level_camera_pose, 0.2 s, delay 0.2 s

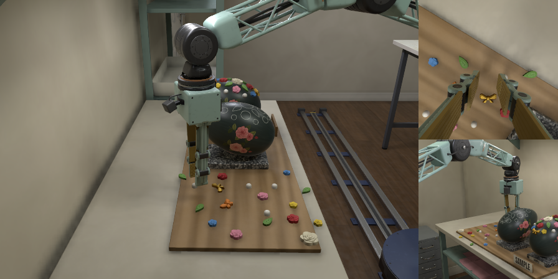R -34 504 858, 0 100 -1, -36 1 93, 38. Base. Camera 1446, 0 43 90, 100 1 0
R492626465500600499464501593038 B500500500

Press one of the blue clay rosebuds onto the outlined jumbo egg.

R498624442499600500479500598038
